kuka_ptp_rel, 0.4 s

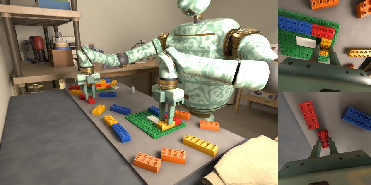R joints 77 25 -53 69 106 -130 -8, 625 -225 41, 0 1 -100, -100 5 0, 24. L joints 82 45 -74 111 117 -119 105, 482 197 47, 0 0 -100, -2 100 0, 29. Torso joints 230. Base. Camera 868 601 323, -53 -79 -30, -83 55 0

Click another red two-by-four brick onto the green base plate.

R: PTP_REL {A1 3.95, A2 -0.71, A3 -3.19, A4 3.52, A5 7.12, A6 -4.22, A7 8.70}
R: GRIP(0.0)
L: PTP_REL {A1 2.45, A2 2.67, A3 1.27, A4 4.16, A5 5.52, A6 -3.30, A7 -4.95}
L: GRIP(42.2)
